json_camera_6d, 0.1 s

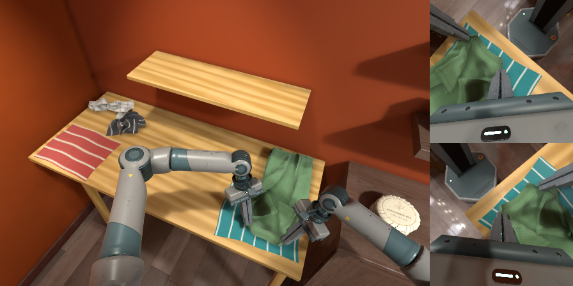R 258 349 946, -38 70 61, -29 -71 64, 4. L 123 293 995, 15 88 46, -90 31 -30, 3. Base. Camera 983, 2 -67 -74
{"right": {"position": [0.258, 0.349, 0.946], "rotation": [-0.881, -0.064, -0.469, -0.289, -0.712, 0.640], "gripper": 0.004}, "left": {"position": [0.123, 0.293, 0.995], "rotation": [0.404, 0.370, -0.836, -0.903, 0.309, -0.300], "gripper": 0.003}, "base": [0.000, 0.000, 0.000]}

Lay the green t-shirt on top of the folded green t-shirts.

{"right": {"position": [0.268, 0.308, 0.925], "rotation": [-0.883, -0.169, -0.437, -0.187, -0.728, 0.660], "gripper": 0.000}, "left": {"position": [0.130, 0.253, 0.973], "rotation": [0.477, 0.291, -0.829, -0.853, 0.383, -0.356], "gripper": 0.000}, "base": [0.000, 0.000, 0.000]}
